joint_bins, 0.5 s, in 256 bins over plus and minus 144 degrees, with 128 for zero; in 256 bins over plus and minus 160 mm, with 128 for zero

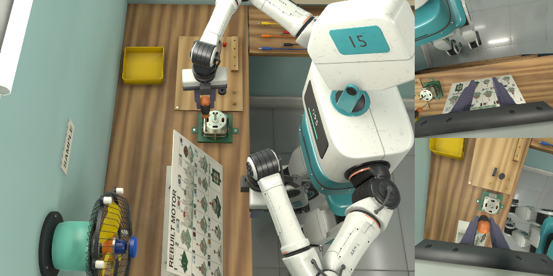R joints 109 46 -97 109 -75 93 157, 421 -195 221, 0 0 -100, -100 8 0, 31. L joints 109 48 -79 121 -66 104 -111, 339 177 283, 0 0 -100, 16 99 0, 51. Torso joints 372. Base. Camera 526 628 1578, -6 -46 -89, -99 14 -1

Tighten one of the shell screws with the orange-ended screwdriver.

128 128 129 127 128 129 104 44 128 128 128 128 128 128 128 101 127 128 128 128
